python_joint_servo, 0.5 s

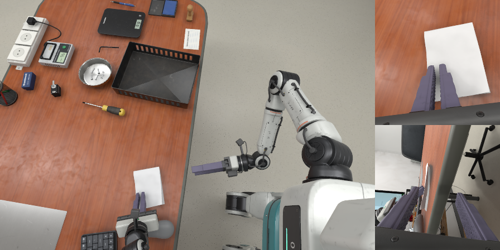R joints 29 68 -106 126 -75 -68 32, 376 -212 746, 95 27 -17, -16 -5 -99, 70. L joints 75 17 -91 72 -88 42 -22, 575 -83 758, 21 -61 -76, -95 -32 -1, 9. Torso joints 266. Camera 396 -53 1683, 4 -35 -94, -99 -14 1
right.servo_j([0.505, 1.187, -1.842, 2.195, -1.312, -1.191, 0.554])
right.gripper.move(0.070)
left.servo_j([1.304, 0.289, -1.592, 1.255, -1.540, 0.728, -0.390])
left.gripper.move(0.009)
torso.move(0.266)

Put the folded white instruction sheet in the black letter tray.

right.servo_j([0.506, 1.188, -1.842, 2.197, -1.311, -1.190, 0.553])
left.servo_j([1.347, 0.289, -1.719, 1.549, -1.809, 0.660, 0.034])
